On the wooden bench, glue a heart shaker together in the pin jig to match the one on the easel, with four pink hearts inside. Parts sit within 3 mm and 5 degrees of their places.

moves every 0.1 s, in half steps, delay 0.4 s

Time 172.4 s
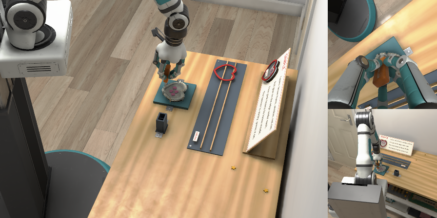C545 R502798592486599504595514472011t500487646i516495647m508512645r493511646l481494646e454652583

R564500481t500530476m493469478r508467477l539510467
R561508483
R539512489
R518510491
R510506484
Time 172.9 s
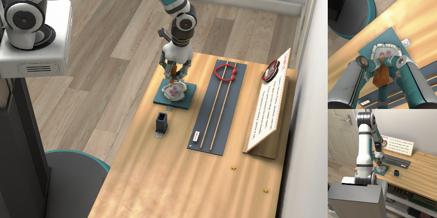C545 R510796589486599504595515473011t500487646i516495647m508512645r493511646l481494646e456653581

R510500475
R504500469
R496500466
R485500470
R477500476i460510465m494469479r507467477l539510466
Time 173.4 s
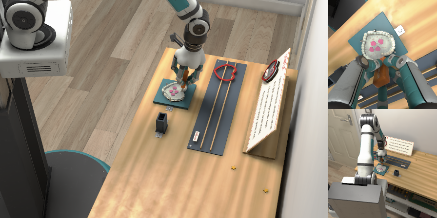C545 R519799585486599504595515473011t500487646i516495647m508512645r492511646l481494646e462659579

R471500483
R467500488
R465500493
R466500499
R468500507
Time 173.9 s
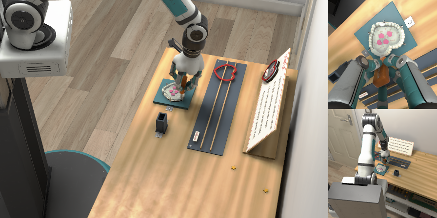C545 R516799578486599504595514473011t500487646i516495647m508512645r492511646l481494646e461658575

R470500515
R472500521m495469479r506467478l539509466
R476500523
R479500526
R483500529
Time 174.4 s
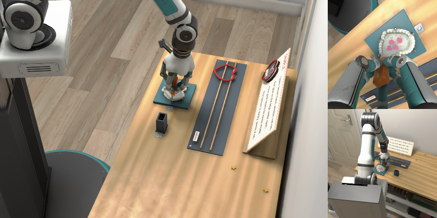C545 R508799578486599504595514473011t500487646i516495647m508512645r492511646l481494646e457654575

R483500529
R486500530
R488500530
R490500530m496470480r505468479l539509467
R493500517
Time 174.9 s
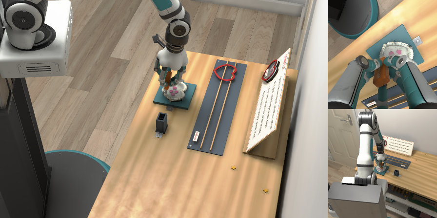C545 R503799585486599504595514473011t500486646i516495647m508512645r492511646l482494646e455652578

hold
hold
R497490499
R496478497
R496462484
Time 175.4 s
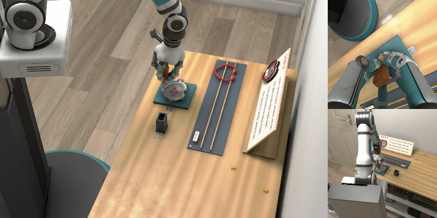C545 R501798591486599504595514472012t500486646i516495647m508512645r492511646l482494646e454651582

R495450464502500499500
R494452434
R491462411503500496500
R490474400501500493500
R489480398497500490500
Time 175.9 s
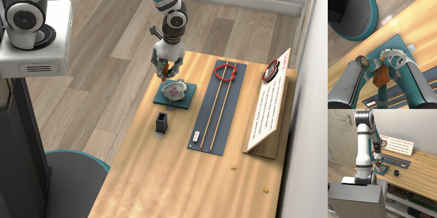C545 R501793589486599504595514473012t500486646i516495647m508512645r492511646l482494646e451649581

R489486398494500487500
R491494402492500488500
R490512418494500492500
R494530438496500496500t500531475i459510465m497470481r504468480
R496538466
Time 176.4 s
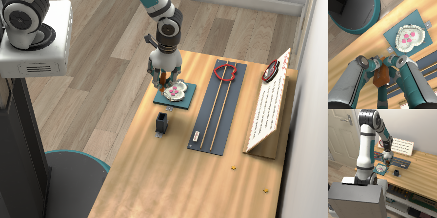C545 R499785564493600505596508473012t500486646i516495647m508512645r492511646l482494646e442643570

R499534489
R497528499
R496520502
R498510501
hold
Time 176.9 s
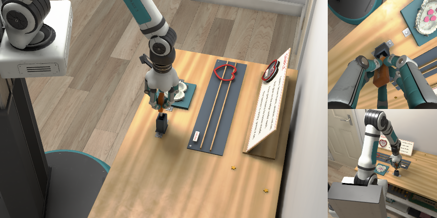C545 R498791547498600501596503472012t500486646i516495647m508512645r492511646l481494646e442644562

hold
R497490499
R497480499
R497464499
R500454504
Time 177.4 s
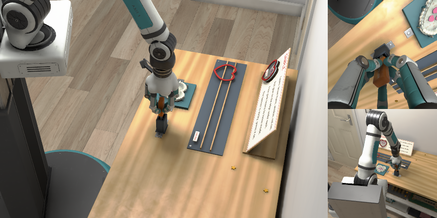C545 R498795547498600501596502472012t500486646i516495647m508512645r492511646l481494646e446646561

R508460525501500502500
R520472548503500505500
R530488568506500513500
R531506580507500519500
R532518582507500519500
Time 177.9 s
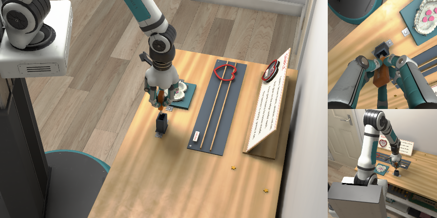C545 R498787548498600501596502472012t500486646i516495647m508512645r492511646l481494646e441643563

R532526578505500515500
R525530563502500508500
R515530548499500503500
R508524529
R504520512i459509465r504469480l540508466
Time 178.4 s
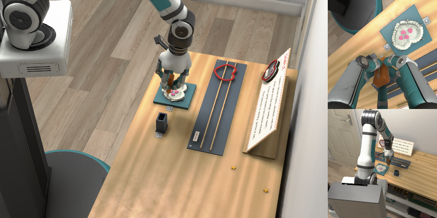C545 R506787568484599505595517473012t500486646i516495647m508512645r492511646l481494646e448647570

R501510502502500499500
hold
hold
hold
hold
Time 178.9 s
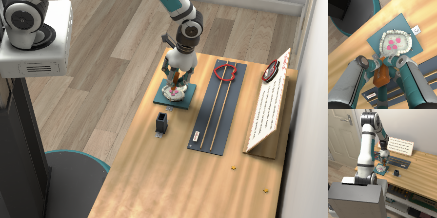C545 R510794578481598505594519473012t500486646i516495647m508512645r492511646l482494646e457654575

R498498496
hold
hold
Ri459508465m498471482
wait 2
R499504498
